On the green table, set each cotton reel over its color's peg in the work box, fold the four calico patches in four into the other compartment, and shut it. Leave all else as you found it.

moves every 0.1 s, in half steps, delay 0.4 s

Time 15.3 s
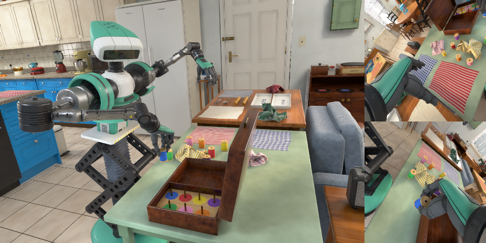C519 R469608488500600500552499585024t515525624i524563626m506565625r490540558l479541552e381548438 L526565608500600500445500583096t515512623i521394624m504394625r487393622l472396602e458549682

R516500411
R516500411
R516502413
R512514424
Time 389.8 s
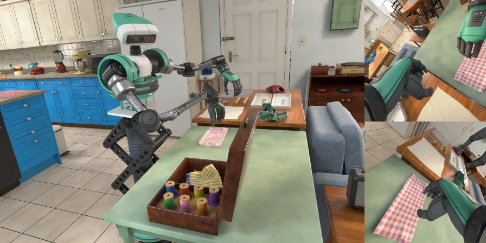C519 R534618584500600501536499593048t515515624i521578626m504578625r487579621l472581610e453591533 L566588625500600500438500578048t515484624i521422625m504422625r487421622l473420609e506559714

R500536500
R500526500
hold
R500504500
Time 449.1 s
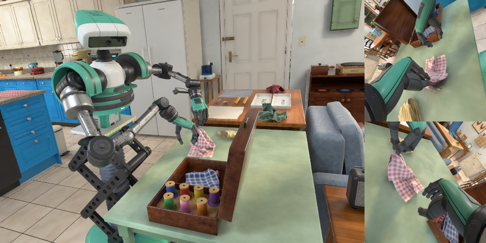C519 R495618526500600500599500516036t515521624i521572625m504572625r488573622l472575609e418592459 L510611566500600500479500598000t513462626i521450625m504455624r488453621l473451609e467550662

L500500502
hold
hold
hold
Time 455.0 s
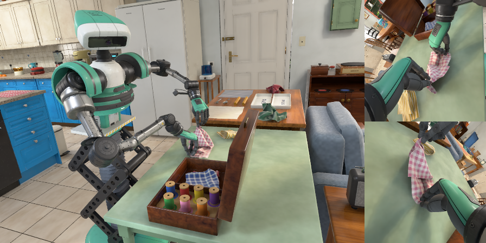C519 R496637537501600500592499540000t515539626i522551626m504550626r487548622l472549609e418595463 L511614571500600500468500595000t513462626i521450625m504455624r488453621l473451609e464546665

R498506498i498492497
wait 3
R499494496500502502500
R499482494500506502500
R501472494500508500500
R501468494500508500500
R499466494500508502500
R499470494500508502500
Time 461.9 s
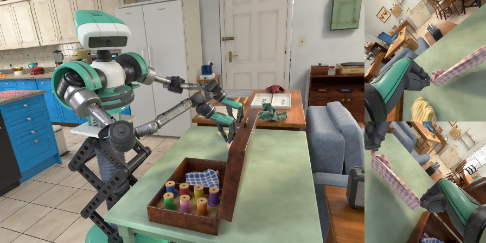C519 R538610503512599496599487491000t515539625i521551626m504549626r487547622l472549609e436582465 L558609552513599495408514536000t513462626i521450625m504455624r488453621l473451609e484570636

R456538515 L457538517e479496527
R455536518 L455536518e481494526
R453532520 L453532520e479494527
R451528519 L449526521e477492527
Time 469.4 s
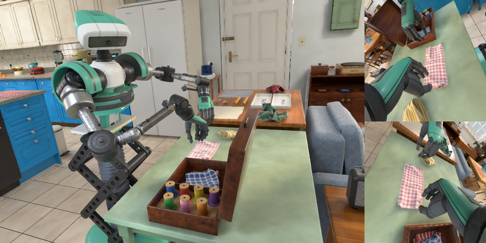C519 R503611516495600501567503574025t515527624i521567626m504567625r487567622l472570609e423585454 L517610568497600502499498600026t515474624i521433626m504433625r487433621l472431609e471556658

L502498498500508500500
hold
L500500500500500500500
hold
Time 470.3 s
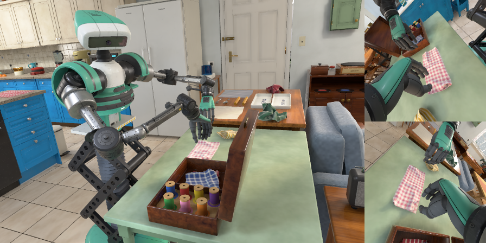C519 R508611516500600499552501585025t515527624i521567626m504567625r487567622l472570609e427583456 L519610565500600500520500598026t515474624i521433626m504433625r487433621l472431609e475560653

R528516506500486500500t500490500m500510500r500510500l500510500 L470516494500514498500t500510500i500490500m500490500r500489500l500491500
R535520511500484500500m500506500 L463520491500516498500l500493500
R538524514502482500500 L461524488498516498500r500498500l500497500
R535524519502484500500 L464524485498514498500
R528522525502490498500 L469524478500512498500
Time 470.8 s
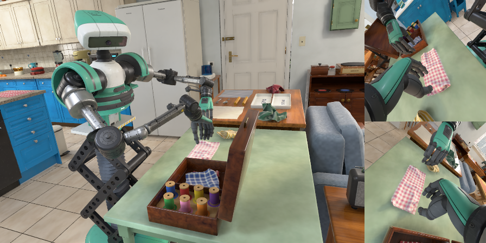C519 R510612516500600500548500588040t515519624i521575626m504575625r487575622l472577609e428583457 L517611565501600500524500597040t515480625i521426626m504425625r487425622l472423609e474560653

R523522532500496498500 L475522469
R518522535500498498500 L480522463
R514520538 L484520463
R514520538 L484522463
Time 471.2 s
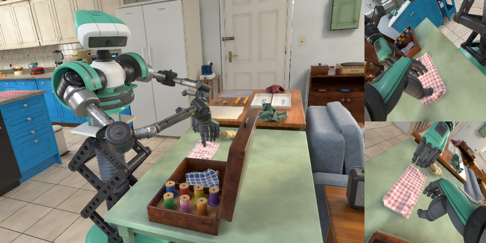C519 R518617520499600501538499593047t515516624i521578626m504578625r487578622l472581609e435582463 L509616562502600499534501594048t515484624i521422626m504422625r487421621l472419609e473562654

R515520540500500500500 L485520460
R515520540 L485522460
R514522538 L486522464
R508526527 L490526473
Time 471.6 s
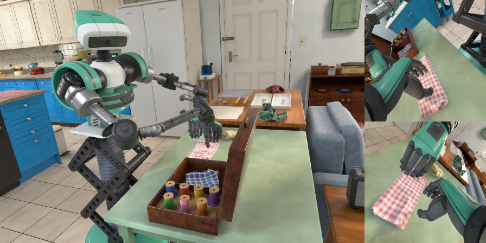C519 R521622527500600501536499593047t515516624i521578626m504578625r487578622l472581609e439582470 L505621554502600499536500593048t515484624i521422626m504422625r487421621l472419609e475566650

R504528518 L494530483
R499528506 L498526492
R498520502 L500520498
R498510500
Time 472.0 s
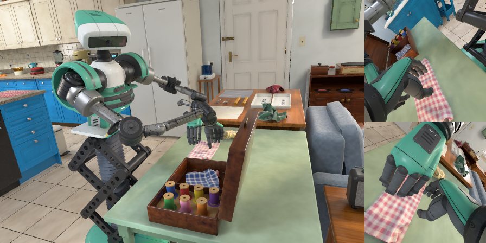C519 R524627535500600501536499593047t515516624i521578626m504578625r487578622l472581609e443582477 L502626546502600499536500593048t515484624i521422626m504422625r487421621l472419609e477572644

hold
hold
L500500500500502500500
hold
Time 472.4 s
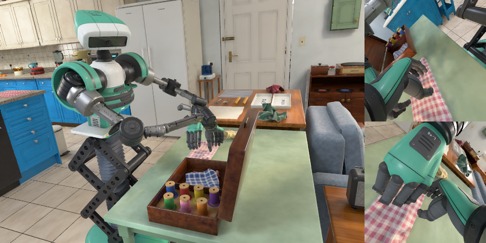C519 R524632537500600501536499593047t515516624i521578626m504578625r487578622l472581609e443583479 L502631545502600499536500593048t515484624i521422626m504422625r487421621l472419609e477574642

hold
hold
R498512502 L500512498
R497520503 L502522498
R497518503 L502518498
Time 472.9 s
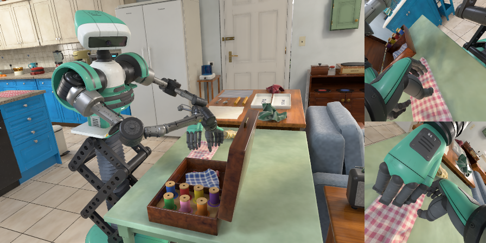C519 R524632537500600501536499593047t515516624i521578626m504578625r487578622l472581609e443583479 L502631545502600499537500593048t515484624i521422626m504422625r487421621l472419609e477575642

hold
hold
hold
R500500500 L500500500
R500502500 L500504500
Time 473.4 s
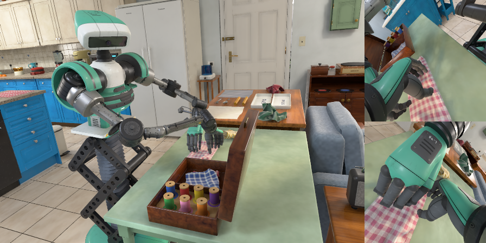C519 R524635537500600501536499593047t515516624i521578626m504578625r487578622l472581609e442584480 L502634544502600499537500593048t515484624i521422626m504422625r487421621l472419609e477576641

R500506500 L500506500
R498508500 L500506500
R498506500 L500506500
R500506500 L500506500
R500506500 L500506500
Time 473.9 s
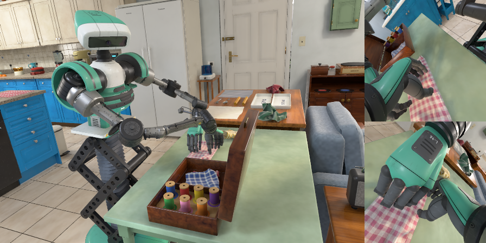C519 R524635537500600501536499593047t515516624i521578626m504578625r487578622l472581609e442584480 L502635544502600499537500593048t515484624i521422626m504422625r487421621l472419609e477576641

R500506500 L500506500
R500508500 L500506500
L500508500
Ri500501500
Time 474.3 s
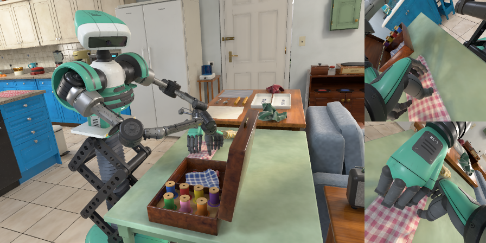C519 R524637537500600501536499593047t515516624i521578626m504578625r487578622l472581609e442585480 L502636544502600499537500593048t515484624i521422626m504422625r487421621l472419609e476577641

L500506502i500499500
hold
Rm500501501
Rt501500501 Li500499500
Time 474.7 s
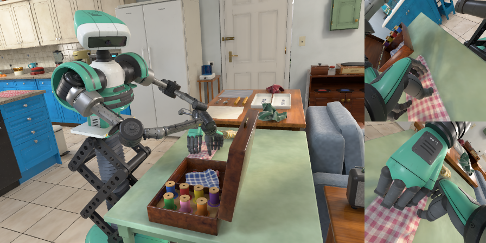C519 R524637537501600501536499593048t515515624i521578625m504578625r487578622l472581609e442585481 L502637544502600498537501593048t515485624i521423625m504422625r487421621l472419609e476577640

hold
Ri500501500 Li500498500
Rt501501500
Rm500502501
Rt500506500i500495500m500495500r500494500l500495500 Lt500495500i500504500m500505500r500505500l500506500
hold
Ri500495500m500495500r500494499l500495500 Li500505500m500505500r500505500l500505500
Rt500506500i500495500m500495500r500494499l500495500 Lt500496500i500504500m500505500r500505500l500505500
Ri500495500m500495500r500494500l500495500 Lt500496500i500504500m500505500r500505500l500505500
R500506500t500507499i500495500m500495500l501495500 Lt500496500i500504500m500505500r500505500l500505500
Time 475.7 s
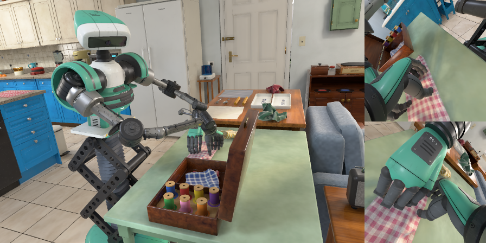C519 R524637537501600501536499593044t515516625i521576625m504576625r487575622l472578609e442585481 L502637544502600498537501593045t515483624i521423625m504425625r487424622l472423609e476577640

R500506500500500502500t500507499i500495500m500495500r500495500l501495500 Lt500495500i500504500m500505500r500505500l500505500
Rt501507500i500495500m500495500r500495500l500495500 Lt500495500i500504500m500505500r500505500l500505500
R500508498i500495500m500495500r500495500l500495500 Lt500494500i500504500m500505500r500505500l500505500
R500508498500500500500t500505500i500494500m500495500r500495500l500495500 Lt500494500i500504500m500505500r500505500l500505500
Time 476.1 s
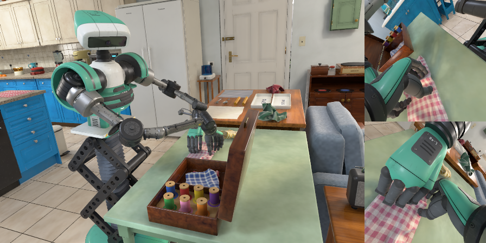C519 R524637537500600501536499593035t515519625i521570625m504569625r487568622l472571609e442584481 L502637544502600498537501593036t515480625i521427625m504431625r487430622l472429609e476577640

Rt500506500i500494500m500495500r500495500l500495500 Lt500494500i500504500m500505500r500505500l500505500
Rt500507500i500494500m500495500r500495500l500495500 Lt501493500i500504501m500505500r500505500l500505500
Rt500506500i500494500m500495500r500495500l500495500 L500506500t501492499i500504500m500505500r500505500l500505500
Rt500507500i500494500m500495500r500494500l500495500 Lt501492499i500505500m500505500r500505500l500505500
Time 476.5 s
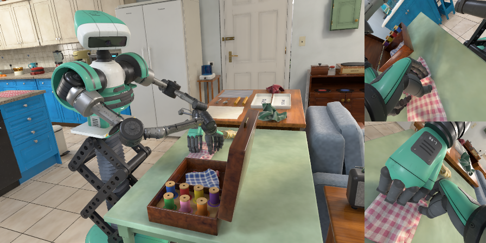C519 R524637537500600501536499593023t515526625i521564626m504563625r487562622l472565609e442584481 L502637544503600499537500593026t514476625i521432625m504437625r487437622l472435609e476577641

R500508500t500508499i500493499m500495500r500494500l500495500 Lt500494500i500506500m500506500r500505500l500505500
Rt500508499i500493499m500495500r500494500l500495500 Lm500506500r500505500l500505500
R500506500t501508499i500494499m500495500r500495500l500495500 Lt500495500i500506500m500506500r500505500l500505500
Rt501502500i500494499m500494500l500495500 Lt500493500i501506500m500506500r500506500l500505500
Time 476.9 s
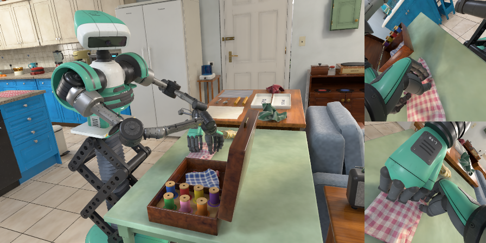C519 R524637537500600500536499593011t515531625i521557626m504556625r487555622l472559609e442584481 L502637544502600498537501593014t515468624i521437625m504443626r487443622l472442609e476577640

R500508498t501504499i500497499m500498499l501496500 Lt500493499i501506499m500505499
Rt501511497i499495498m500497498 Lt500492499i500507499m500502499
Rt501516496i499493498m500496498 Lt500496499i500507499
Rt502517495m500495498
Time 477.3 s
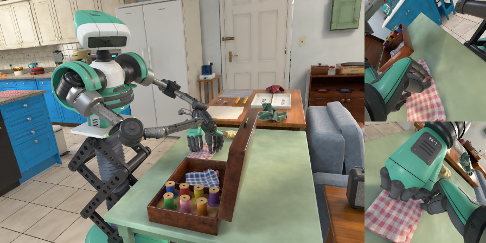C519 R524637537500600501536499593002t514535625i521552626m504552626r487548622l472552609e442584481 L502637544502600498537501593003t515464625i521443626m504449626r487449622l472448609e476577640

Rt502517495 Lt500492498i499503499m501503499
Ri499492497 Lt501487496i499505498m501505498
Lt501483494i499507497m501506497
Lt501482494
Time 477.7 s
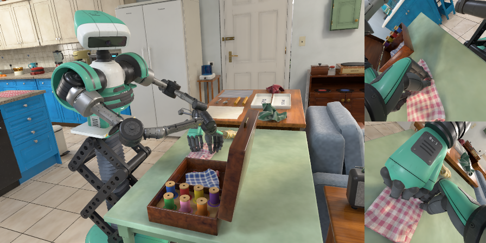C519 R524637537500600501536499593001t514535626i521551626m504552626r487547622l473549609e442584481 L502636544503600498537501593000t515463626i522447626m503450626r487452622l472451609e476577640

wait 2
R500498498 L500496502
R500486498 L500486502
R502470500 L500470500
R500456500 L500458500
